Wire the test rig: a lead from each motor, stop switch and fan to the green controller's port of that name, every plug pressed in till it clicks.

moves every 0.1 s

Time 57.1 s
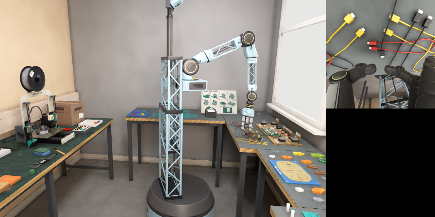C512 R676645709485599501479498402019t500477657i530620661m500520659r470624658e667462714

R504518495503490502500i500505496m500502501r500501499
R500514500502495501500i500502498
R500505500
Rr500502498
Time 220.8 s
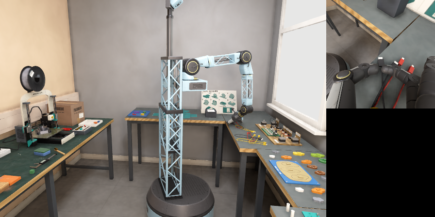C512 R668658788469567567585488551002t500485658i530622660m500511660r470625657e673496745

Rt500499500m500495500
Rt500504497i500502498m500493496r500498502
Rt500511493i500499501m500482489r500494505
Rt500518489i500495504m500474481r500493506
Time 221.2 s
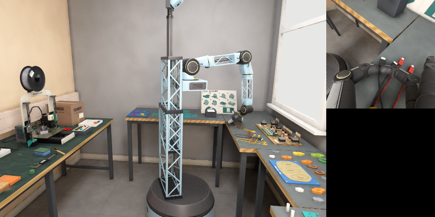C512 R668658788469567567585487551000t500488656i530620661m500505658r470623658e673497745

Rt500518489i500492506m500475481r500493506
Ri500491506m500476483r500492506
Rt500516490i500492506
R499498500i500492505r500492506
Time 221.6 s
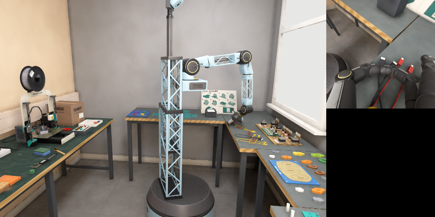C512 R668658788470567567585487551000t500489657i530611668m500506658r470620660e673496744

R499495500t500517489i500492505m500475482r500492506
R499489500r500492506e497491505
R500484500i500494503r500492505
R501486501t500515490i500494503m500477484r500492505
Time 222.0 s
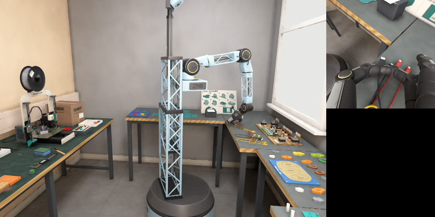C512 R668653788469567567585487551000t500489657i530602673m500506658r470611667e672492745

R500494500t500512493i500493504m500481488r500492505
Rt500509495i500492504m500486492r500492505
Rt500508496i500495502m500488494r500492505
Ri500499500m500488493r500491504
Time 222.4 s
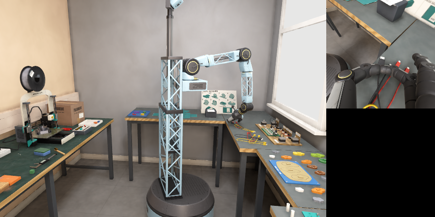C512 R668652788469567567585488551000t500489657i530594677m500506659r470601673e672491745

Ri500500499r500491504
Rt500510494m500485491r500494503
Rt500511494m500484490r500498501
Rt500512492m500481487
Rt500514491m500478485
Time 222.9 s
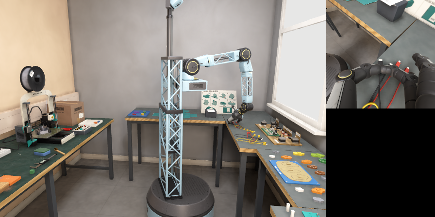C512 R668652788469567567585488551000t500489657i530594676m500506659r470594676e672491745

R500498499500501500500t500512492i500503499m500481487r500503499
R500495498500504500500t500502496i500515493m500494494r500513493
R500494497500507500500t500491500i500521488m500509500r500524485
R501497497500508500500t500487501i500521487m500515502r500521487
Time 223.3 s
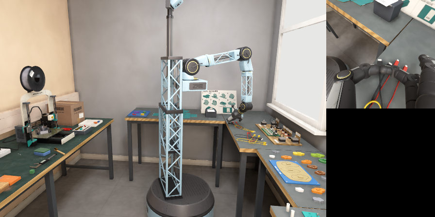C512 R668651788474567569588488545001t500485656i530611668m500510658r470611667e672489743

R500500497500506500500t500489502i500516489r500514490
R500500499500503500500t500494501i500511491r500508494
Ri500506495m500503500r500506495
hold
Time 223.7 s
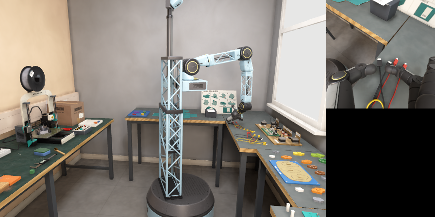C512 R668651787477567570590488542020t500477658i530625657m500521660r470623658e672488741

hold
R501510500t500501500m500499500
R502518500
R501519501
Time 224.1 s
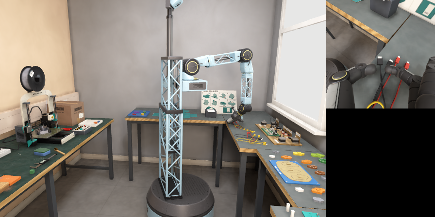C512 R669656787476567570590488542019t500478658i530624657m500520660r470624657e673492741

R500514502e502515502
R498508504e500509505
R498503506500501500500
R497502507t500500501
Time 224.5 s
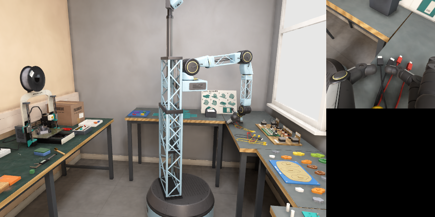C512 R668658789477567570590488541017t500479656i530624657m500520660r470625656e673496742

R496502506r500499501
Rt500499502
hold
Rt500498503
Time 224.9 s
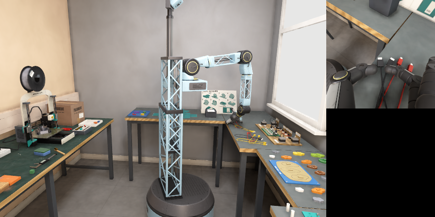C512 R667658790477567570590488541017t500480656i530624657m500520660r470625656e673496742

Rm500499500
Rt500497503
R499501501
Rt500499502m500498500
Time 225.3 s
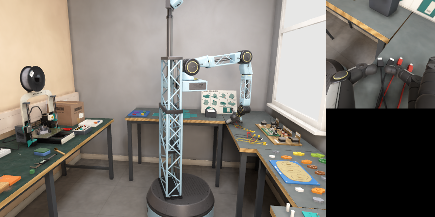C512 R667658790477567570590488541016t500480657i530624657m500519660r470625656e673496742

R499501501t500504501m500495500r500499501
hold
Rt500504500m500495500
Rt500499500m500499500
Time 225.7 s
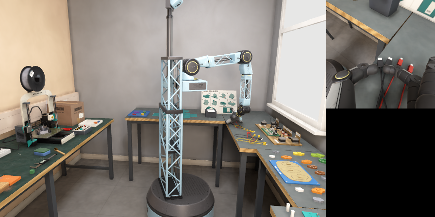C512 R667658790477567570590488541010t500483658i530624657m500516661r470625656e673496742

Rt500505497i500498501m500489494r500496503
Rt500512492i500495504m500478486r500493506
Rt500518489i500492506m500471480r500493506
Ri500493505r500492506
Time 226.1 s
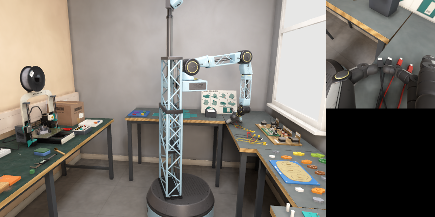C512 R667658790477567571590488541009t500482658i530613667m500515660r470622659e673496742

Ri500495503r500492506
R500501500t500519488i500498501m500471480r500492506
R499498500i500501499r500492506
R499494500
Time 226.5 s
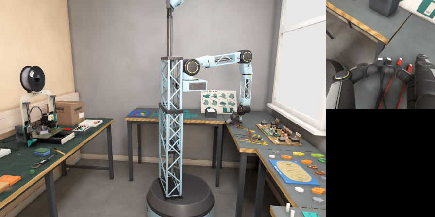C512 R667657790477567571590487541009t500482659i530604673m500514660r470618662e673495742

R499488500t500520487i500504497m500471480r500492506
R500484500r500492505
R500488500t500517489i500504497m500475484r500492505
Rt500514491i500503498m500480488r500492505
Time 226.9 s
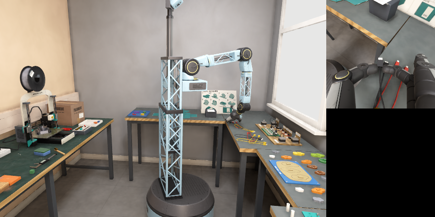C512 R667652790477567570590488541009t500482659i530602674m500514660r470608669e672490742

Rt500511493m500485492r500492505
Ri500505497r500492505
Rr500491504
R501499502i500506496r500492504
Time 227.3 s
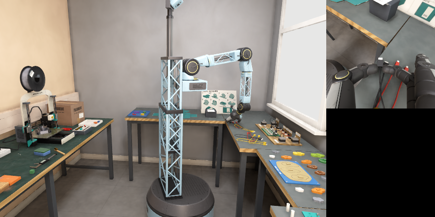C512 R667652790477567570590488541009t500482659i530603673m500514660r470597675e672490742

R505495513501501498500e498496505
R509491524502503496500e497492506
R514487530504507492500e497490503
R519484528505510490500i500505497m500484491e499490495
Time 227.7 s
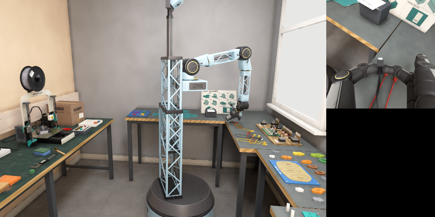C512 R672648801487566574592479534009t500482659i530603674m500514660r470594677e671487744

R526481520506512490500r500501500e500489490
R531478511505512492500t500513492m500481489
R532476501503510497500t500515491m500478487
R530472494501507502500m500479488r500499500
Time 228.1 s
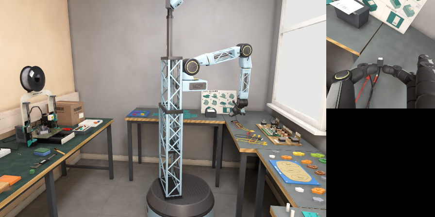C512 R685638805504562578594471518009t500482660i530607671m500514660r470595677e671482740

R526470486499505507500t500512493i500499500m500484492r500498500
R521469481497503510500
R517471480496501510500t500514491m500482489
R513476481495500509500t500516490i500496502m500479487r500501500
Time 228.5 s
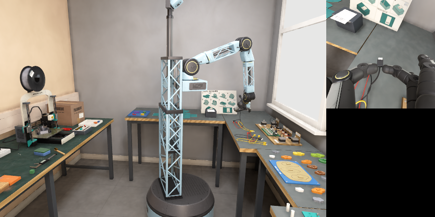C512 R694626797498566575597484516008t500482660i530606671m500514660r470593677e668469734

R507486488t500517488i500495503m500476484
Rt500519487i500494503m500474482r500501500
R500501500500500501500t500521486m500471480
Rt500518488i500496502m500475484r500499500
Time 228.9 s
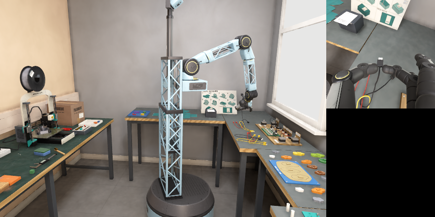C512 R695624795496567574598488516008t500482660i530599675m500513660r470594677e666466734

R500500500t500515490i500494503m500480488r500495502
Rt500511492m500486492
Ri500497501r500499501
Rr500502499
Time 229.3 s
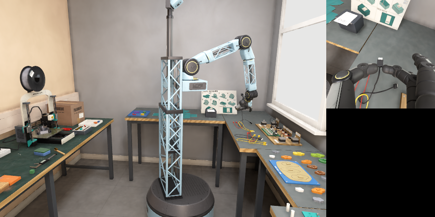C512 R695624795496567574598488516008t500482660i530594677m500513660r470591678e666466734

R503505506496502499500
R507512515491505498500e493498525
R510519523487510496500t500513492m500483490r500502499e490499536
R512524526484514495500t500515490m500480488e487500543
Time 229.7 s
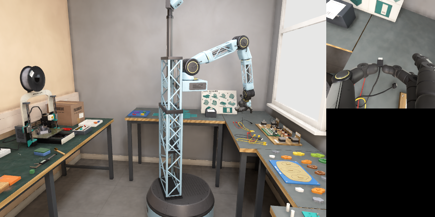C512 R699630802506577564599486508008t500482660i530594677m500514660r470593677e664466743

R510526523486515495500t500516489m500478486e488506545
R508526518491515495500t500518487m500475483e489513544
R507528514495514495500t500521486m500471480e489520545
R508535512501514495500e493533542
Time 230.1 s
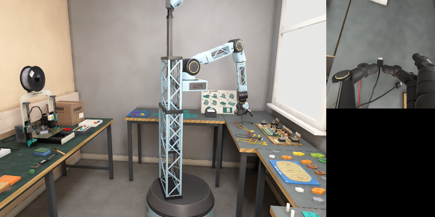C512 R703642809522582552597480490008t500482660i530594677m500513660r470594676e660471760

R507541510505514495500t500521485e499546535
R504539505505510496500
R502528501504505498500t500517489m500478486
R500515499t500506497m500492496
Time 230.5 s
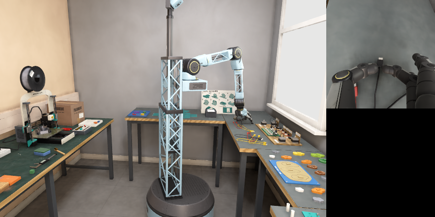C512 R704656811531578554595479477008t500481660i530594677m500513660r470594676e661487769

Rt500499500m500499500
Rm500501500
Rt500499500
Rt500498500m500502500
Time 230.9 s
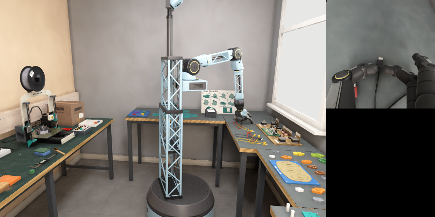C512 R704657811531578554595478477010t500481660i530594677m500514660r470594676e661489770

R500500500t500497499i500513493m500504500r500513494
Rt500496498i500517491m500507500r500517491
Ri500520488r500517490
Ri500516489r500516489
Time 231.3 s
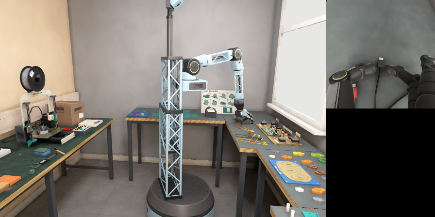C512 R704657811531578554595478477019t500477659i530613666m500520660r470611667e661489770

Rt500500499i500513490r500514490
Rr500510492
Ri500505496
Rr500502498
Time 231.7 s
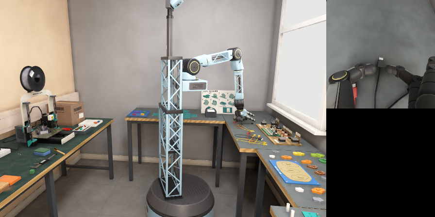C512 R704657811531578554595478477020t500477658i530624658m500521660r470621660e661489770

R500499500i500501499r500504496
R500495500
R500489500i500501499
R500481500i500502498r500503497
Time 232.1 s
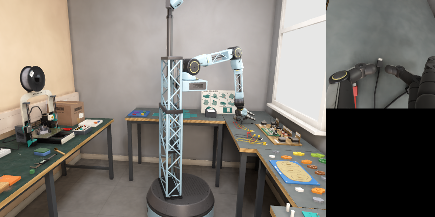C512 R704654811531578554595478477020t500477658i530623659m500521660r470622660e660487770

R500476500
R499483499
Ri500503497
Rr500503497
